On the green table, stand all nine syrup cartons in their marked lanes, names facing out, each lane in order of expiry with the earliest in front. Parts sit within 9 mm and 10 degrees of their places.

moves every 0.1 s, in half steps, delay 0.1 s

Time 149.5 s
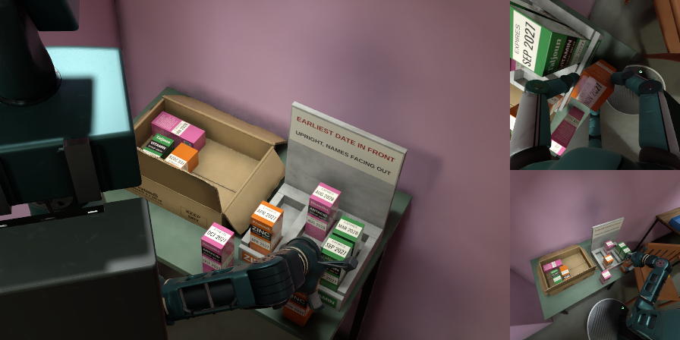C549 R531778418515596525449529419053t500465652i531518652m470518652e450747391

hold
R500492500m514492495
R500478500
R502470500
R500470500
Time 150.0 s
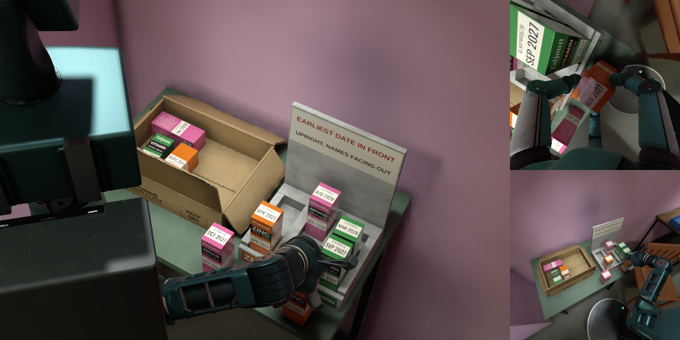C549 R531775418515596525449529419050t500468652i529517652m470517652e451747391

R500478500
hold
hold
hold
R494482506
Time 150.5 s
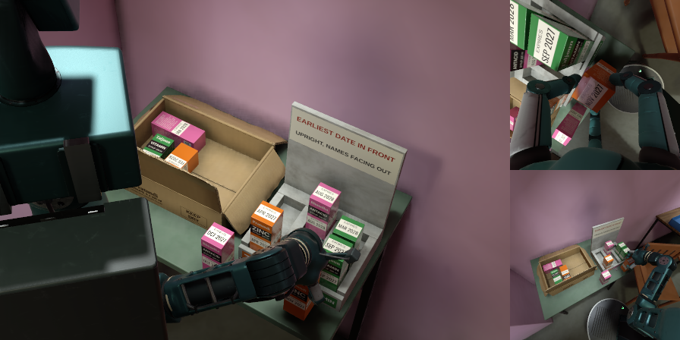C549 R531772418515596525449529419050t500468652i529517652m470517652e453747391

R487464511
R481444521500498502500i486493495m514493495
R478430529
R484418541500498502500i486493495m515493495
R489414549502498502500i486493495m515493495
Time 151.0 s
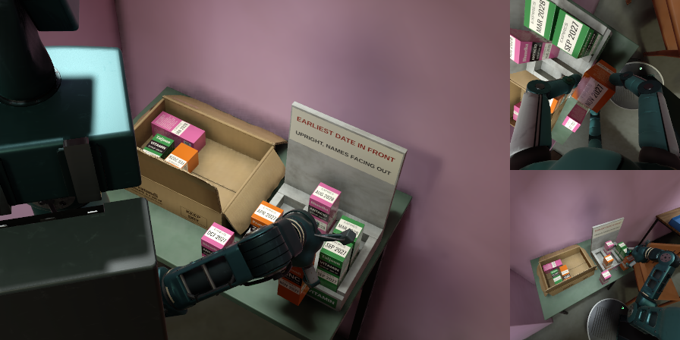C549 R527759423514596525450528418050t500468652i529517652m470517652e458746392

R496414560502498500500i486494495m515493495
R504418566502498498500i485494495m515493495
R508428573504498496500i485494495m515493495
R505440578506498498500i485494495m515493495
R499458584i485494495m515493495
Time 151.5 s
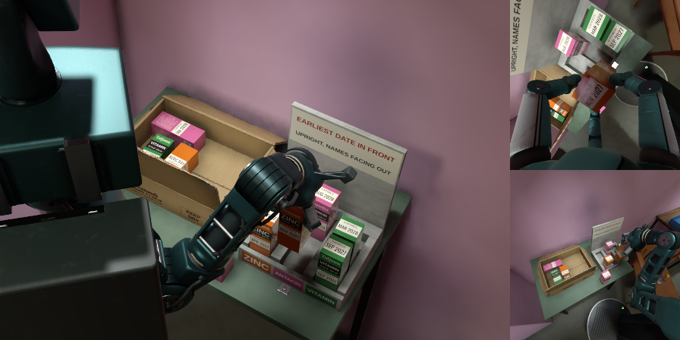C549 R527738441515595527452531418050t500468652i529517652m470517652e474741401

R493478584504498500500i485494495m515494495
R487502575i485494495m515494495
R486520565i485494495m515494495
R485542549i485494495m515494495
R488558533498502502500i485495495m515494495
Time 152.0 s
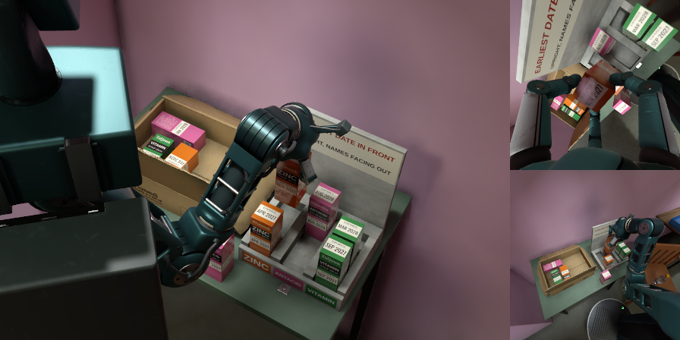C549 R525737461514595529452532418050t500468652i529517652m470517652e472741409

R489572517496502502500i485495495m515494495
R490578507494500500500i485495495m515494495
R492570502494500500500i485495495m515494496
R496558498i485495495m515494496
R498542498i485495495m515494496
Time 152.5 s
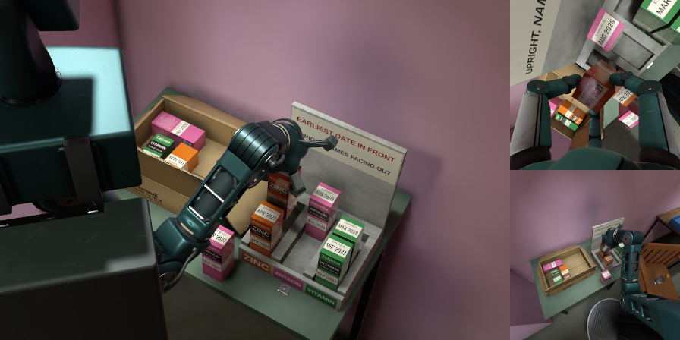C549 R522756465514596524451528417050t500468652i529517652m470517652e462744405

R498530498i485495495m515494495
R500514500i485495495m515494495
R500504500i484495495m515494495
Rt500507498i484495495m516494495
Ri484495495m516494495
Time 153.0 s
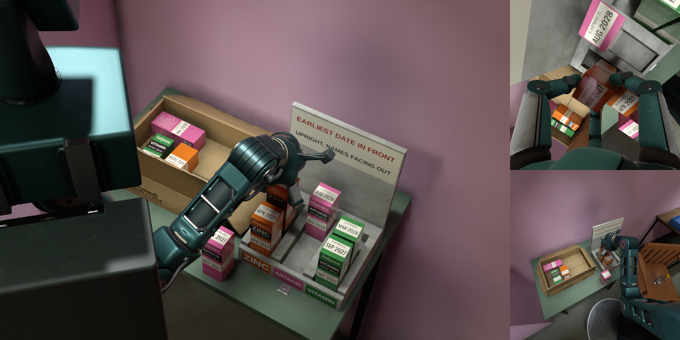C549 R522761464514596524451528417050t500468652i529517652m470517652e460745403

Ri484495495m516494495
Ri484496495m516494495
R498500496498502500500i484496495m516494495
R496502492498502502500i484496495m516494495
R496508492i484496495m516494495
R498512496i484496495m516494495
R498516498i484496495m516494495
